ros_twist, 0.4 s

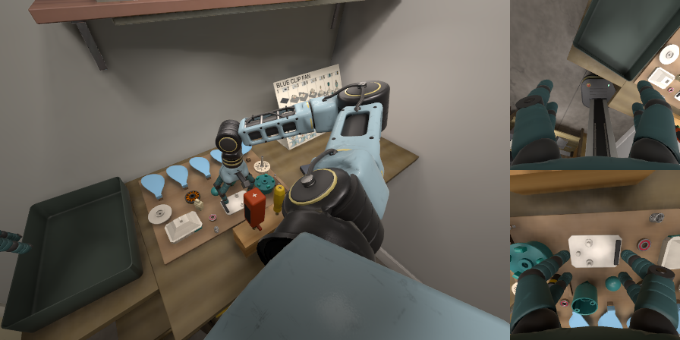R 346 -416 876, 0 1 -100, 51 86 0, 69, tips 19 -42 131, 19 44 131, -19 44 131, -19 -43 131. L 509 46 1081, 0 0 -100, 0 -100 0, 112, tips 19 66 131, 19 -66 131, -19 -66 131, -19 66 131. Base. Head -62 45. Camera 91 -74 1399, 33 -62 -71, -88 -47 0

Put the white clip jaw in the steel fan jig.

right_twist: {linear: {x: -0.003, y: -0.010, z: -0.020}, angular: {x: 0.00, y: 0.00, z: 0.00}}
right_gripper: {position: 0.035}
right_thumb: {thumb_x: 0.000, thumb_y: 0.036, thumb_z: 0.000}
right_index: {index_x: 0.000, index_y: -0.033, index_z: 0.000}
right_middle: {middle_x: 0.000, middle_y: -0.033, middle_z: 0.000}
right_ring: {ring_x: 0.000, ring_y: 0.031, ring_z: 0.000}
left_twist: {linear: {x: 0.000, y: 0.000, z: 0.000}, angular: {x: 0.00, y: 0.00, z: 0.00}}
left_gripper: {position: 0.112}
left_thumb: {thumb_x: 0.000, thumb_y: 0.000, thumb_z: 0.000}
left_index: {index_x: 0.000, index_y: 0.000, index_z: 0.000}
left_middle: {middle_x: 0.000, middle_y: 0.000, middle_z: 0.000}
left_ring: {ring_x: 0.000, ring_y: 0.000, ring_z: 0.000}
cmd_vel: {linear: {x: 0.000, y: 0.000}, angular: {z: 0.000}}
head: {pan: 0.00, tilt: 0.00}
